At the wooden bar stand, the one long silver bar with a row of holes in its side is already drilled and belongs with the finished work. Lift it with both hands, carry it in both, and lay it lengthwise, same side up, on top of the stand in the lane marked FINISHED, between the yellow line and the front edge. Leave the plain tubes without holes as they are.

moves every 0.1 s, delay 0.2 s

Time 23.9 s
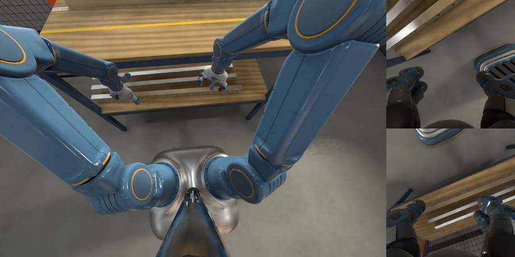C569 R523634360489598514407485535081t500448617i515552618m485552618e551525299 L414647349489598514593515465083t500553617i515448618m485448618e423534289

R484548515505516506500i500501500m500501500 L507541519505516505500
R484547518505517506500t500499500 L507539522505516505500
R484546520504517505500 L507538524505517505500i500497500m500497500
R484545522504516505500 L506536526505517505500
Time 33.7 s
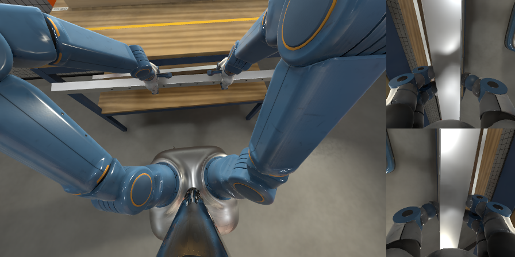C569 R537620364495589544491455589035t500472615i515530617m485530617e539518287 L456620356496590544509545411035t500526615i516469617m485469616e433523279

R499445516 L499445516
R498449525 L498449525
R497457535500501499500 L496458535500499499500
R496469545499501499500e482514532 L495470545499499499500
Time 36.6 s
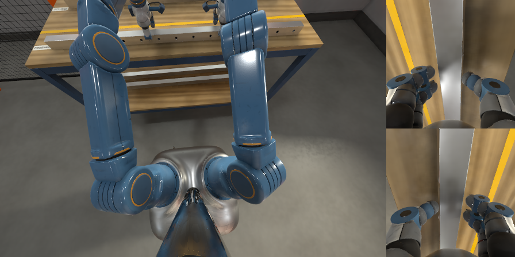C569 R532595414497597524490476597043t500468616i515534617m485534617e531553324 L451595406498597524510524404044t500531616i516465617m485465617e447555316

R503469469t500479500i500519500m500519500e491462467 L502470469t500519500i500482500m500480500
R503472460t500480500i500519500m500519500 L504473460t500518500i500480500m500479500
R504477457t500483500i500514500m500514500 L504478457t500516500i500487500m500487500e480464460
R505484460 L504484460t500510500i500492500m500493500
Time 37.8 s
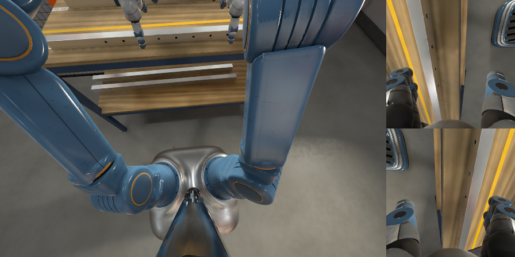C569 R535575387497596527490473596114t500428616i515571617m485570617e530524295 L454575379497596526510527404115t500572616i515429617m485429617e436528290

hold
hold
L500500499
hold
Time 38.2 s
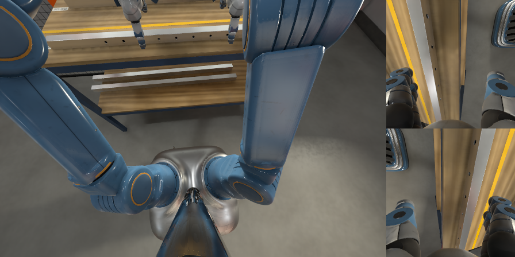C569 R535575387497596527490473596114t500428615i515571617m485570617e530524295 L454575379497596526510527404115t500572615i515429617m485429617e436528290

hold
hold
hold
hold
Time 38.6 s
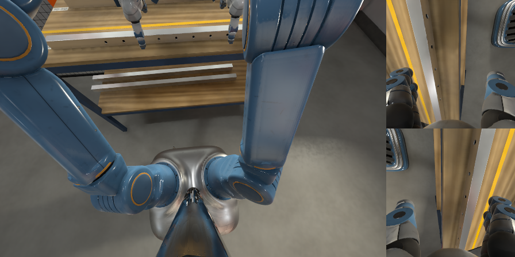C569 R535575387497596527490473596114t500428615i515571617m485570617e530524295 L454575379497596527510527404115t500572615i515429617m485429617e436528290

done
